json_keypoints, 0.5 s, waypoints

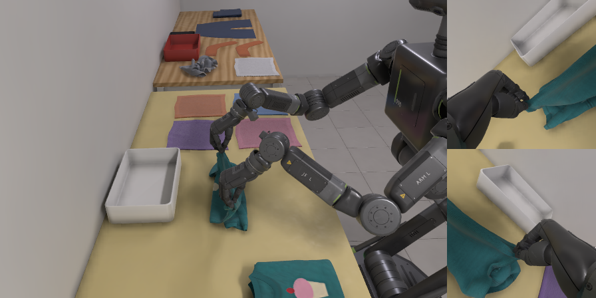R 637 -129 116, 5 0 -100, 99 15 5, 0, tips 14 43 125, 22 48 125, 5 52 126, -13 47 122, -27 48 109. L 610 157 122, 5 0 -100, -100 6 -5, 0, tips 14 -41 125, 23 -54 127, 3 -48 125, -13 -47 122, -27 -49 109. Base. Camera 634 998 823, 0 -85 -53, -100 2 -3
{"right": {"points": [631.4, -129.7, 235.8, 627.4, -130.8, 115.4, 647.1, -127.7, 116.4], "thumb": [13.9, 42.9, 124.9], "index": [21.8, 48.2, 125.0], "middle": [4.6, 51.7, 126.4], "ring": [-12.6, 47.3, 121.8], "little": [-27.1, 48.4, 109.3]}, "left": {"points": [604.0, 157.1, 241.6, 600.1, 157.5, 121.2, 620.0, 156.3, 122.2], "thumb": [14.3, -41.5, 124.7], "index": [22.7, -53.7, 126.7], "middle": [3.4, -47.9, 125.0], "ring": [-12.7, -47.2, 121.7], "little": [-27.1, -49.2, 109.4]}, "base": [0.0, 0.0, 0.000]}

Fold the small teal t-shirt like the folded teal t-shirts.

{"right": {"points": [628.3, -134.0, 241.0, 623.9, -135.1, 120.7, 643.7, -132.1, 121.6], "thumb": [20.5, 81.7, 102.8], "index": [18.4, 27.7, 114.1], "middle": [4.5, 39.3, 120.0], "ring": [-12.6, 47.2, 121.8], "little": [-27.5, 49.1, 109.3]}, "left": {"points": [605.0, 155.1, 246.5, 601.2, 155.3, 126.1, 621.1, 154.0, 127.1], "thumb": [20.6, -79.3, 103.2], "index": [18.2, -27.8, 114.3], "middle": [4.8, -39.5, 119.9], "ring": [-12.7, -47.5, 121.7], "little": [-27.5, -49.9, 109.3]}, "base": [-0.1, 0.2, 0.000]}
